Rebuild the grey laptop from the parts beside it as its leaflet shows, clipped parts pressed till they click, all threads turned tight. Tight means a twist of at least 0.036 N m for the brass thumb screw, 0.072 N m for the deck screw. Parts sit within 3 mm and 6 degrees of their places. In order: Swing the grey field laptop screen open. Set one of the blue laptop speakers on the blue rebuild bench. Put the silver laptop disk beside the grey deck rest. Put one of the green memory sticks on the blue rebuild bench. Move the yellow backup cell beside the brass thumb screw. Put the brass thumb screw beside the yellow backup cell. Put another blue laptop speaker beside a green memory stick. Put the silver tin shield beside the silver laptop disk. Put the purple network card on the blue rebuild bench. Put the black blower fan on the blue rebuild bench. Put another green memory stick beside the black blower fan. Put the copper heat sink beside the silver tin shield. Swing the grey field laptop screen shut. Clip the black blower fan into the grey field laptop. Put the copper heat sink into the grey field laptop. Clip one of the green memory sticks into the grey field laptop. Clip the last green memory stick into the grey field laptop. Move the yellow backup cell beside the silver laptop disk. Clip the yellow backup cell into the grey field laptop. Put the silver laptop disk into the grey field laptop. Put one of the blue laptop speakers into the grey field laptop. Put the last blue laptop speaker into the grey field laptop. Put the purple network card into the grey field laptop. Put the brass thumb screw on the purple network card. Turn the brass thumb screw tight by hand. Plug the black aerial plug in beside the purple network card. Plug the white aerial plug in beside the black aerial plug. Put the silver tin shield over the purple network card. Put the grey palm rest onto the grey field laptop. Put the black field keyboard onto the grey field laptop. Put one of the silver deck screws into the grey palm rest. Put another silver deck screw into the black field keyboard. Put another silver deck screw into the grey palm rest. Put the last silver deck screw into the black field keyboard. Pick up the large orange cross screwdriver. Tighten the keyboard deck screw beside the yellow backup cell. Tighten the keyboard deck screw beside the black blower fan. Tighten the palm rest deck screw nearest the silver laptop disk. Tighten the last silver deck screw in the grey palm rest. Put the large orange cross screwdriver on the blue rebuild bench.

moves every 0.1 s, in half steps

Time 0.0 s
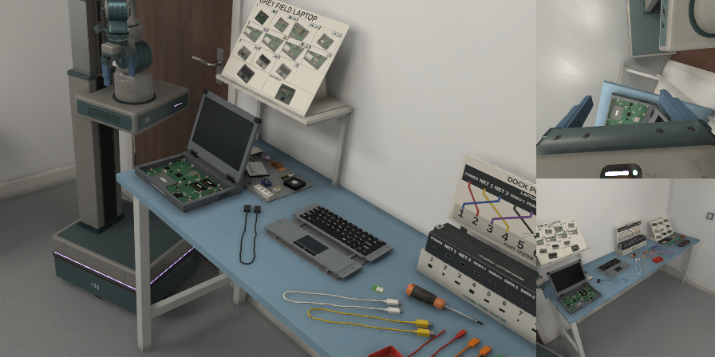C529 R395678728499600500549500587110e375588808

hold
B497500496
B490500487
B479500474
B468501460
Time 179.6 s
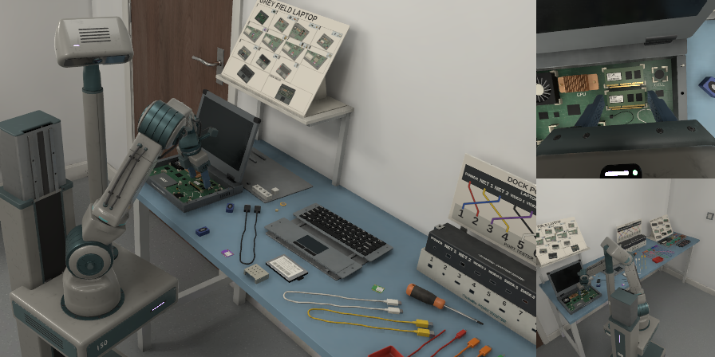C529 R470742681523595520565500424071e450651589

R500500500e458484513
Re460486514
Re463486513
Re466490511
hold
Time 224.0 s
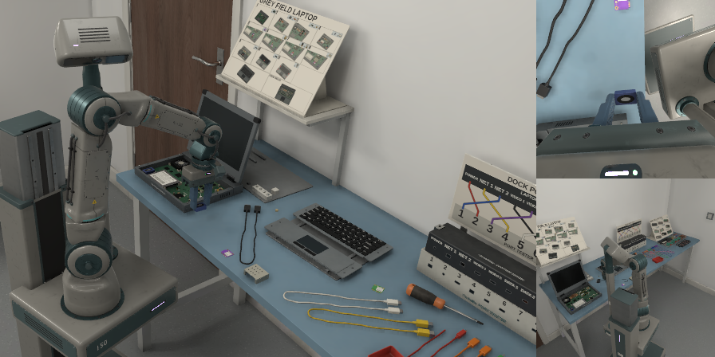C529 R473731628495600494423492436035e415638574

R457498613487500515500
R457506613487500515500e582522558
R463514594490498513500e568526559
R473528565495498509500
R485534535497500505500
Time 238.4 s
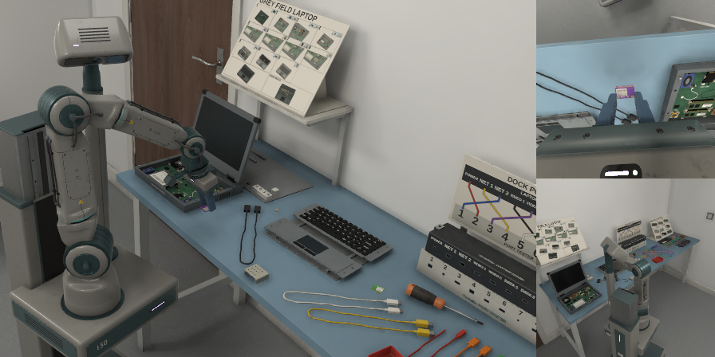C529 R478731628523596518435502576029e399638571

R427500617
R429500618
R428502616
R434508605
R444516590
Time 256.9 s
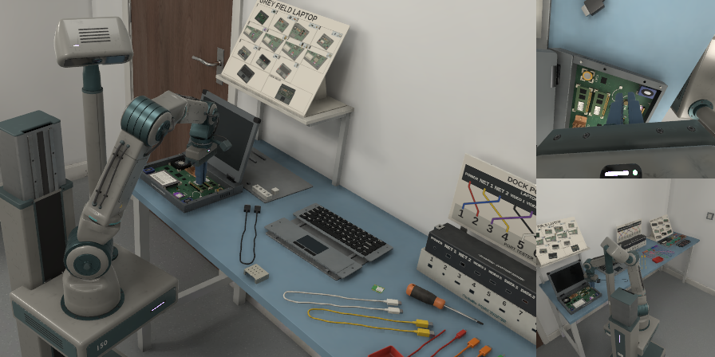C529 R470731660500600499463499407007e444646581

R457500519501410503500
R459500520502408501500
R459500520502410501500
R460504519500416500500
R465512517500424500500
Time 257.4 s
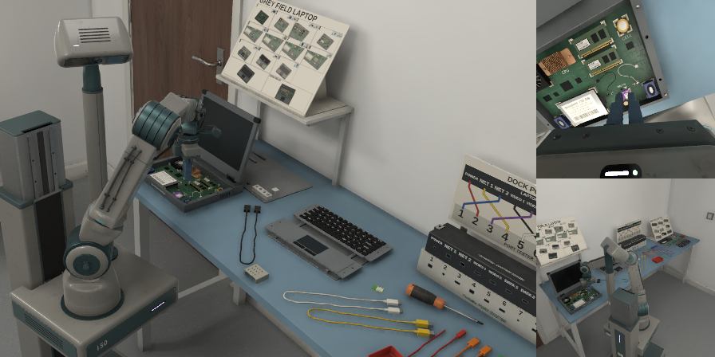C529 R460732666500600499543499410007e450649582

R473526512502444501500
R484538507502468501500
R494536503500486500500
R497526501
R500514500
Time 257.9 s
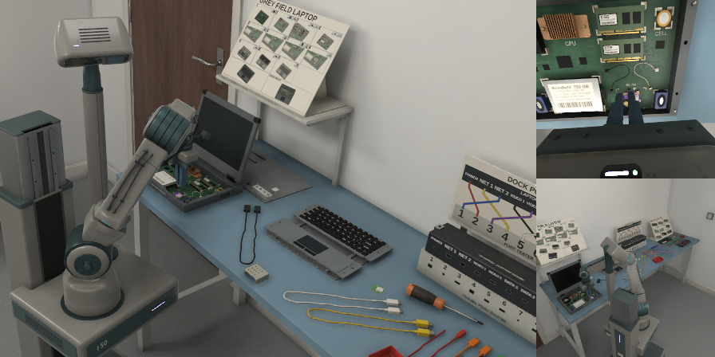C529 R456739668500600499567499426007e455652585

hold
hold
hold
R500504500
R502510501501500498500
R503514504
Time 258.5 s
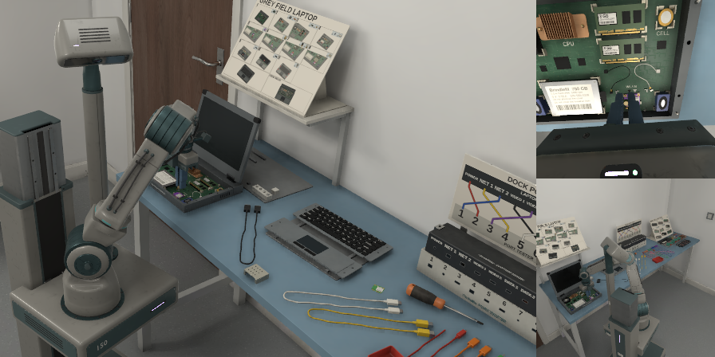C529 R456741668500600499567499426007e456653586

R503514504
R502512501
R498508499
R497506498
R498504499
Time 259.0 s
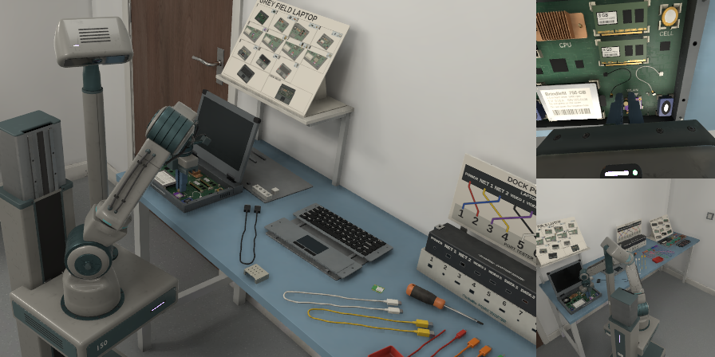C529 R456744669501600500567499426007e457653587

R500504500
hold
hold
R502502497500542500506
R503502495500586500500
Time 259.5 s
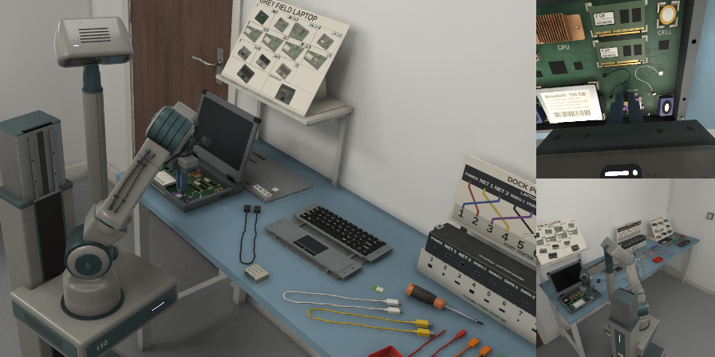C529 R456744668500600500559500419007e456653587

R501502494501606498500
R499502493501606498500
R498502495500606500500
R498502495499606502500
R496502495500608500500
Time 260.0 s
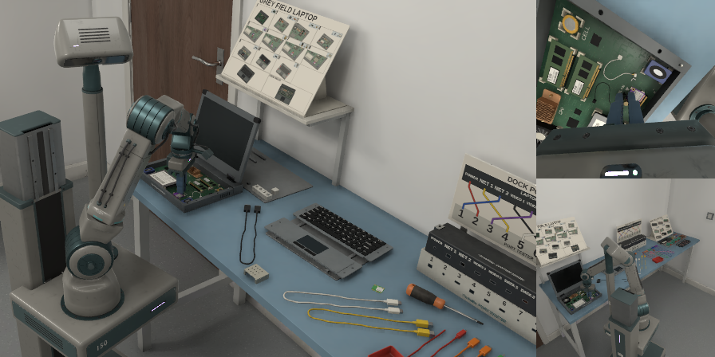C529 R456744666500600500466500406007e444647588

R495502497500608500500
R495502497500606500500
R494502499500606500500
R495502502500606500500
R494502503500606500500
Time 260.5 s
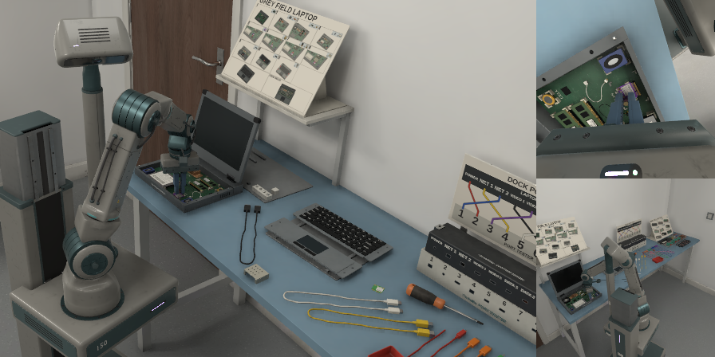C529 R455744665501600499403501477007e436645590

R494502503502608501500
R494502506502608501500
R494502506500606500500
R496502507500606500500
R496502507503606499500
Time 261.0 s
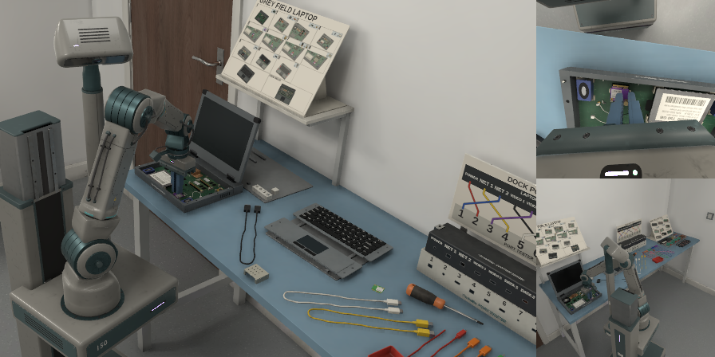C529 R453744665501600499427501569007e431644591

R498502508503606499500
R500502509500606500500
R500500509499606502500
R501502510500606500500
R502502508501608498500
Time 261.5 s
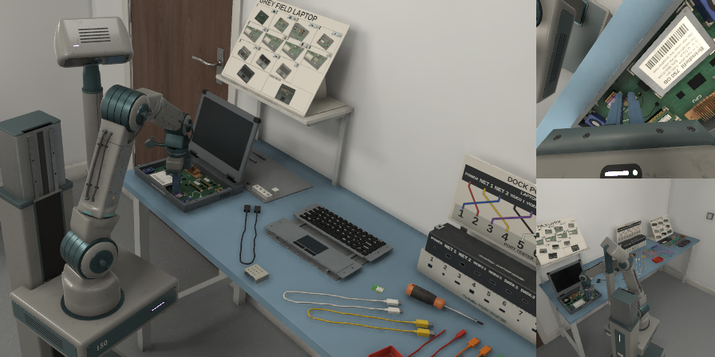C529 R452744667500600499517501599007e428644594

R504502509503608499500
R505502507502606501500
R506502506500606500500
R506502506500606500500
R507502504500606500500
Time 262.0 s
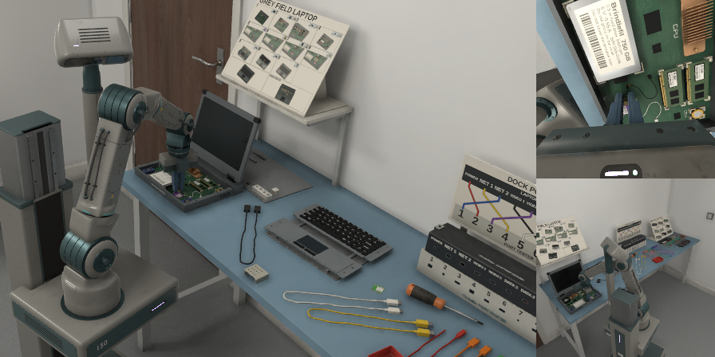C529 R453744669500600499592500540007e426644596

R507500504500598500500
R503498502501562498500
R502496501501524498500
hold
hold
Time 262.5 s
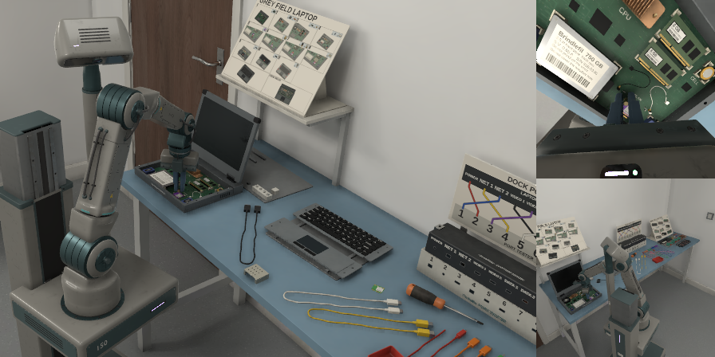C529 R454744669501600500600499493007e425644597

hold
R500498500500500500510
R500498500500500500506
hold
R500500500
hold
R499502493
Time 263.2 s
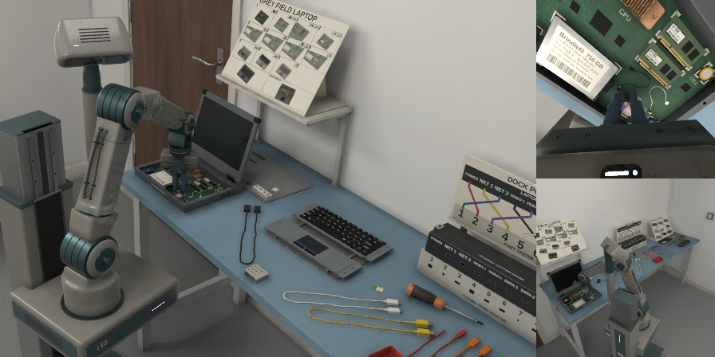C529 R454744669501600500600499494013e425644597

R499502486500492500500
R500500488500454500500
R500498496500412500500
R500500500500392500500
R500500500500388500500
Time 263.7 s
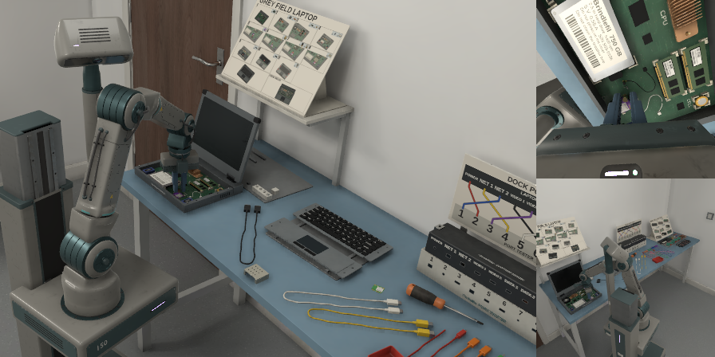C529 R454744667501600500589499545013e426644595

R498500499500386500500
R498500499500386500500
R500500500500388500500
R500500500500388500500
R500500500500388500500
